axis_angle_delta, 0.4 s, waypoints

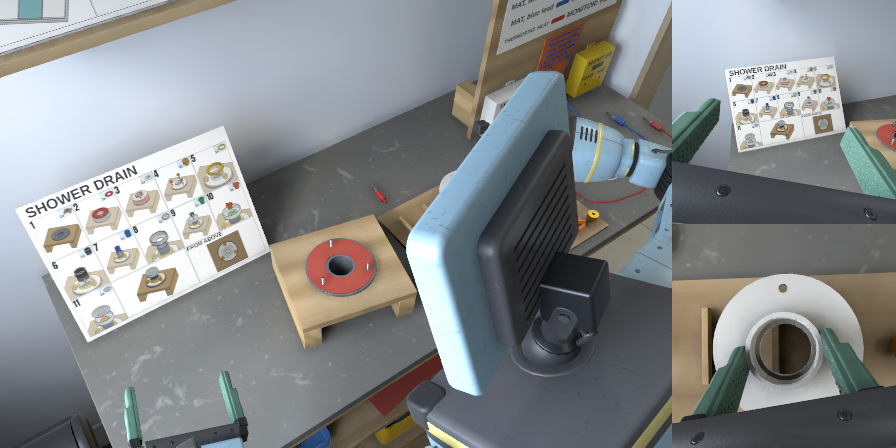R 537 -435 907, 42 2 -91, 5 -100 0, 64. L 414 373 1180, 93 -36 -7, -36 -88 -29, 110. Base. Camera 18 448 1910, 49 -43 -76, -67 -74 -1

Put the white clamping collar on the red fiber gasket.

right position: 0.8 11.7 7.7; rotation: 0.00 0.05 -1.00 4.9; gripper: 5.4
left position: 0.0 0.0 0.0
base: 0.0 0.0 0.0
